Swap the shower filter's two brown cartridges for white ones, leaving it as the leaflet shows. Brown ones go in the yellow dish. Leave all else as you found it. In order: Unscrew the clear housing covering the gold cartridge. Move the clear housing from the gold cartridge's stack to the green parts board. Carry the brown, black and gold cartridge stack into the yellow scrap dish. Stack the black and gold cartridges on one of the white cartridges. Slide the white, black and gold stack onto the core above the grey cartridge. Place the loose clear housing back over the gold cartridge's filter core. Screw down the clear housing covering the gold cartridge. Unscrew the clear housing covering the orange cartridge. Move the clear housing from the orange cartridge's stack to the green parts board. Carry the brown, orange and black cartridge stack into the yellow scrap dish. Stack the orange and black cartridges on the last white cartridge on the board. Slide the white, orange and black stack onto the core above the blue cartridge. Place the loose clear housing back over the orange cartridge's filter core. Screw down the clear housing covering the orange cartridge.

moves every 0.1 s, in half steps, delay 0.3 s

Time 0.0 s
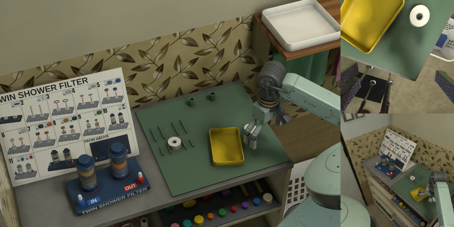C545 R565835553500600500576500565120e638802508

hold
B505500500
B518500500
B535500500
B547500500
B550500500
B544500500
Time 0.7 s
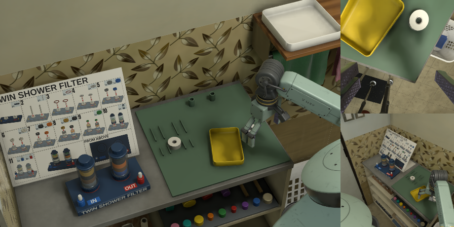C545 R562834556500600500576500565120e636802510

B530500500
hold
hold
hold
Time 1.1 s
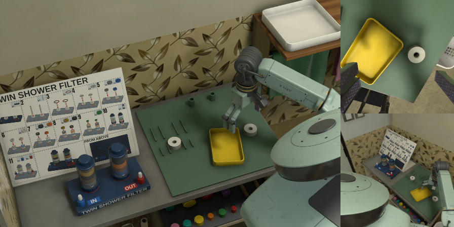C545 R550835570500600500576500565120e623802525

hold
hold
hold
R499498498500500500460
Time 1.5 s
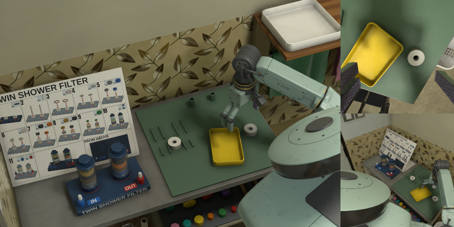C545 R549834571500600500576500565120e622802527

R487494495500506500460
R470488488500512500460
R445478477500524500460
R424468470500532500465
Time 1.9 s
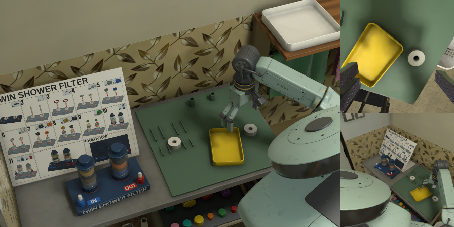C545 R548834571500600500576500565119e622802527

R410462465500536500500
R408462464500538500500
R408462464500540500500
R410462463500540500500e430466526
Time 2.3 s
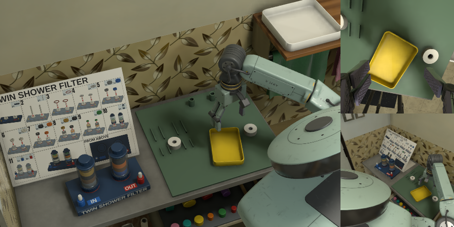C545 R535829566500600500587500549087e615796530

R407462462501540502500e425470524
R407462462499540503500e424466518
R410464463498538501500e419476520
R407464462500538500500e415482520
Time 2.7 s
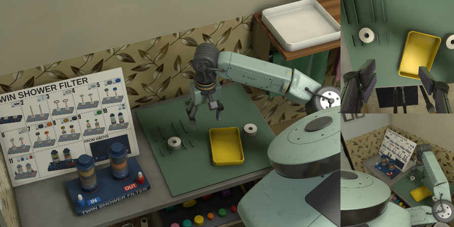C545 R518822560501600500597499526074e601786535

R408470464501540502500e411492522
R408474464501540502500e412490515
R405480463501538502500e406498516
R404486461500538500500e404498508
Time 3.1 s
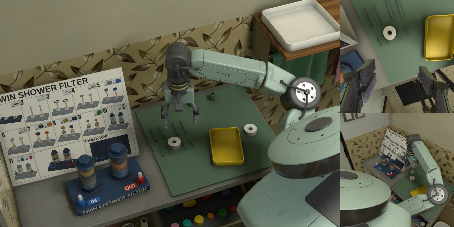C545 R496813551501600500600499494074e583780539

R402494460501540502500e401506507
R402496460501540502500e403502497
R404500461501538502500
R402500460501538502500e405498481
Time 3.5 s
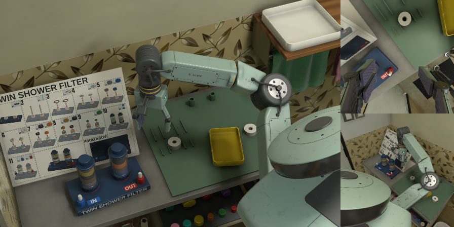C545 R476809542501600500594499466074e563779542

R402500460501538502500e400510481
R400502461501540502500
R400502461501540502500
R402500460501538502500
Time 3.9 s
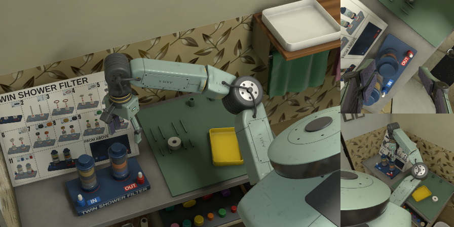C545 R456809534501600500580499441074e543778539

R413502466501534502500
R428504474501530502500
R455512484501522502500
R479518492501516502500
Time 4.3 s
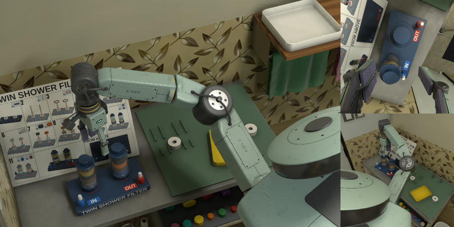C545 R435809525501600500561499421074e521779531

R494514501
R499506503
hold
hold
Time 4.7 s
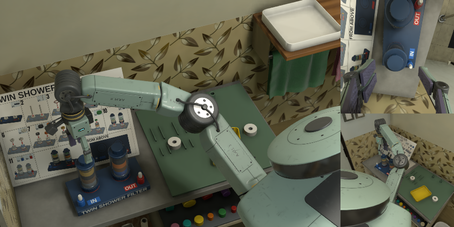C545 R427812522501600500548499412074e511780525

R499512503
R500528504
R500550504
R499566503
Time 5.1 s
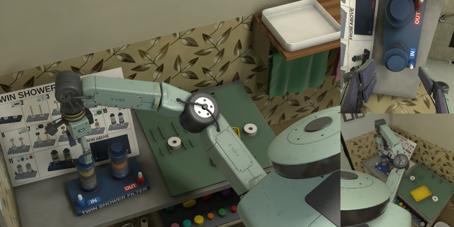C545 R427812522500600500548500412074e512781525

R499576503
R501574502
R500558500
R500536500
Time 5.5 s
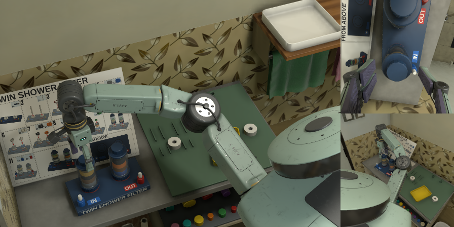C545 R427823523501600500548500412074e513784529

R500518500
R500506500
hold
R500500500501500502473
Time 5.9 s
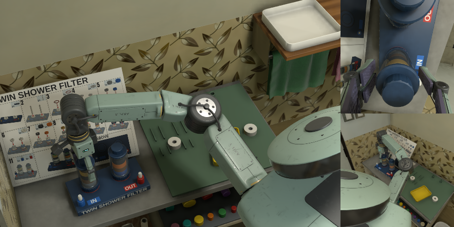C545 R427834523500600500548500412074e515789533

R500500500
R500500500500500500500
hold
hold
hold
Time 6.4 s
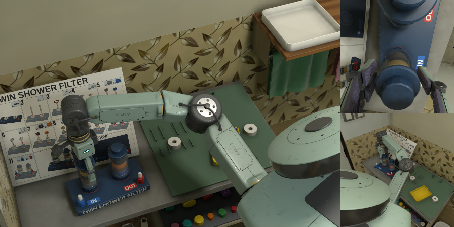C545 R427835523500600500548500412066e515790533

hold
hold
hold
hold
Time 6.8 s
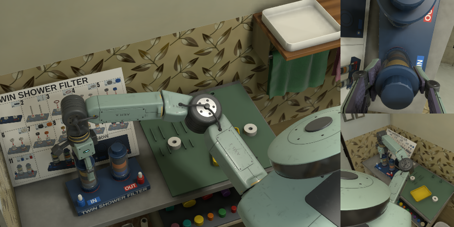C545 R427834523500600500548500412057e515790533

R500500500500460500500
R500500500500420500500
R500500500500402500500
R500500500500400500500
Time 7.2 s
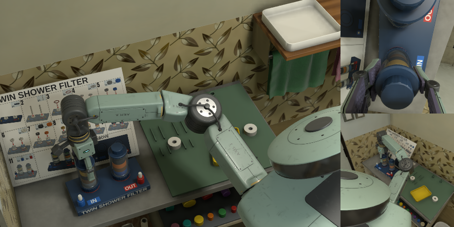C545 R427834523500600500550500413056e515790533

R500500500500400500500
R500500500500400500500
R500500500500402500500
R500500500500402500500
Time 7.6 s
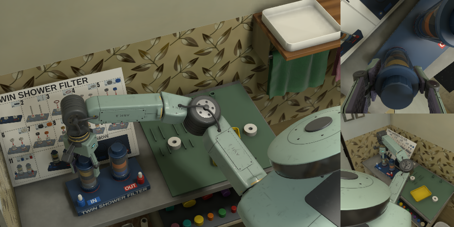C545 R427834523500600500594500466056e514793534

R500500500500402500500
R500500500500400500500
R500500500500402500500
R500500500500402500500
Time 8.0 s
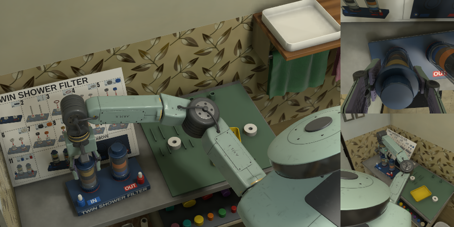C545 R427834523500600500593500537056e513796535

R500500500500402500500
R500500500500406500500
R500500500500430500500
R500500500500456500510
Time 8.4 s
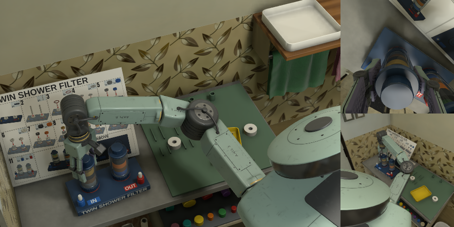C545 R427834523500600500546500589056e512798536

R500500500500480500500
R500500500500492500500
hold
hold
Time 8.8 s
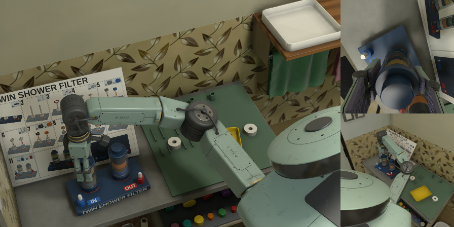C545 R426834523500600500503500600059e512800536

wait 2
R500500500500546500500
R500500500500592500500
R501500502500612500500
R500500500500614500500
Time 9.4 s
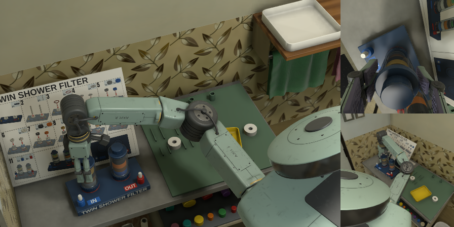C545 R426834523500600500504500600066e512800536

R500500500500616500500
R500500500500614500500
R500500500498612501500
R500500500500614500500
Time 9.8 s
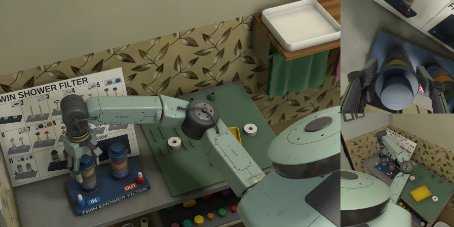C545 R426834523500600500575500566066e513798536

R502500499500614500500
R500500500500612500500
R500500500500612500500
R499498498500612500500
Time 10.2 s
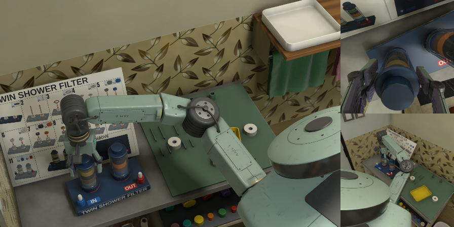C545 R426834523500600500599500488066e513795535

R500500500500614500500e510476493
R500500500501616502500
R500500500501616502500e505490497
R500500500498614501500e501502502
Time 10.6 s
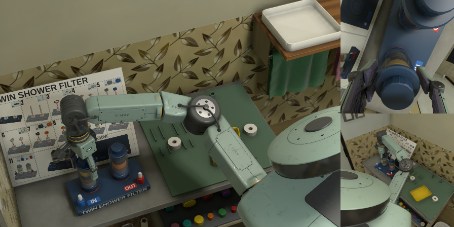C545 R427834523501600500559500420066e514791534

R500500500498614501500
R500498500500614500500e500498500
R500498500500614500500e498504501
R500502500500614500500
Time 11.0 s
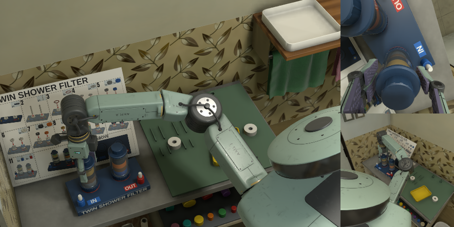C545 R427834523500600500480500402066e515789533

R500502500500614500500e500498500
R500498500500614500500e496504502
R500500500500612500500
R500502500500614500500e498504501
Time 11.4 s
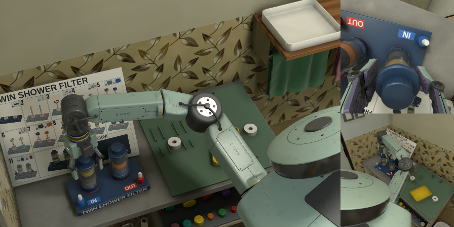C545 R427834523500600500414500450066e515788533

R500500500500614500500
R501500502500614500500e501494497
R500498500500616500500
R500500500500608500481
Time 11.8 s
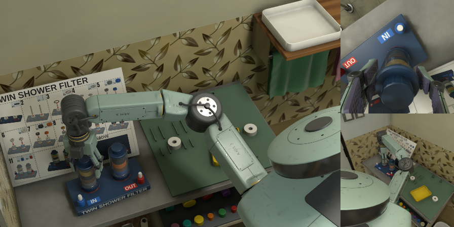C545 R427834523500600500404500529066e515788533

R500500500500570500500
R500500500500528500500
hold
hold
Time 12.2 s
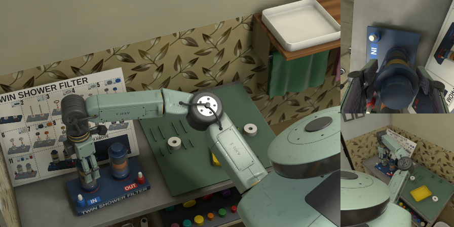C545 R427834523500600500453500588065e516786532

hold
hold
R500500500500454500500
R500500500500408500500
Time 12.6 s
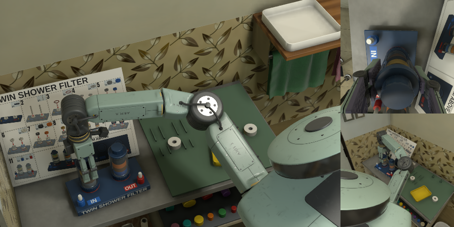C545 R427834523500600500458500591057e516785531

R500500500500388500500
R500500500500388500500
R500500500500390500500
R500500500500386500500
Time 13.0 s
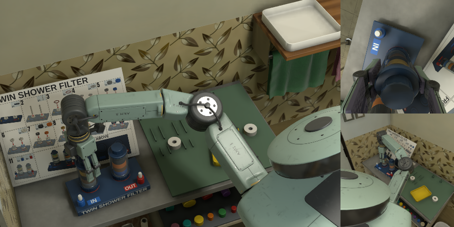C545 R427834523500600500424500565056e516787532

R500500500500388500500
R500500500500390500500
R500500500500388500500
R500500500500388500500
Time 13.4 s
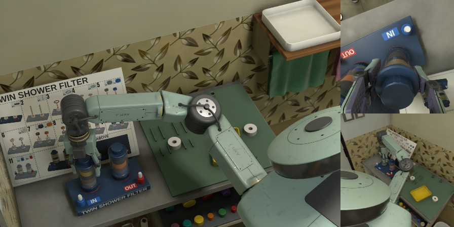C545 R427834523500600500401500490056e515791534

R500500500500388500500
R500500500500388500500
R500498500500388500500
R500498500500390500500
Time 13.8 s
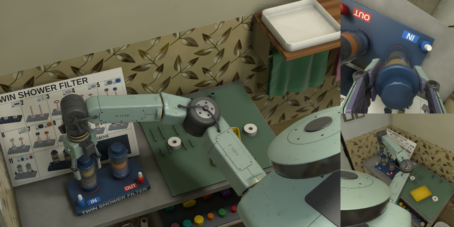C545 R426834523500600500439500421056e514794535

R500498500500388500500
R501498502500388500500
R501498502500388500500
R501498502500390500500
